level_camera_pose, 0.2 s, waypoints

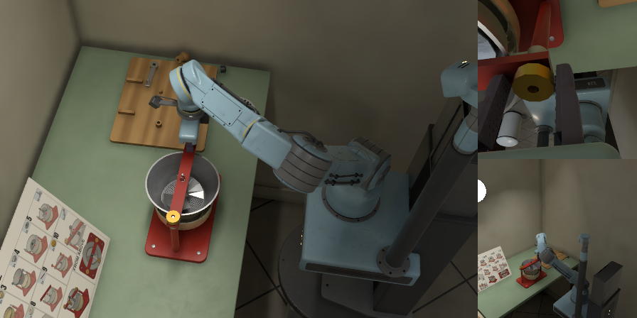R -60 1281 917, 0 100 0, 7 0 100, 43. Base. Camera 1473, 4 84 55, 100 -4 0
R485820479500600500507500600043 B500500500

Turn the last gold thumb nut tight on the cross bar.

R482820479500600500461500592043
